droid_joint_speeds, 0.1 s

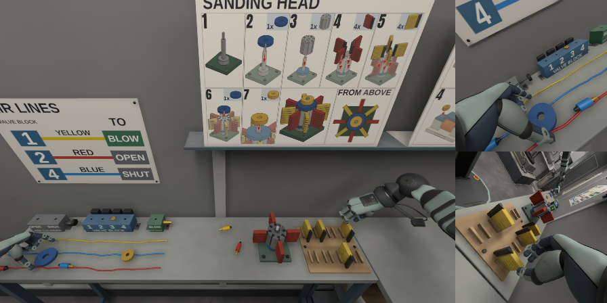R joints 102 44 15 40 -40 -72 -94, 556 -415 83, 17 0 -99, 0 100 0, 20, tips 13 23 105, 20 56 105, 5 55 105, -8 34 55. L joints 93 72 40 44 -2 -54 -59, 473 588 32, 1 -41 -91, -100 1 -1, 50, tips 12 3 105, 13 -82 106, 5 -36 62, -8 -33 55. Torso joints 682. Base. Head 0 35. Camera 142 1 653, 82 0 -57, 0 -100 0

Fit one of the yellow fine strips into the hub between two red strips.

[-0.14, -0.04, 0.02, -0.01, 0.01, 0.12, -0.04, 0.71, -0.001, -0.020, 0.000, 0.000, 0.019, 0.000, 0.000, 0.031, 0.000, 0.000, 0.000, 0.000, -0.01, 0.00, 0.01, -0.01, 0.00, 0.00, 0.00, 0.38, 0.000, 0.000, 0.000, 0.000, 0.000, 0.000, 0.000, 0.000, 0.000, 0.000, 0.000, 0.000, 0.000, 0.000, 0.000, 0.00, 0.00, 0.00]
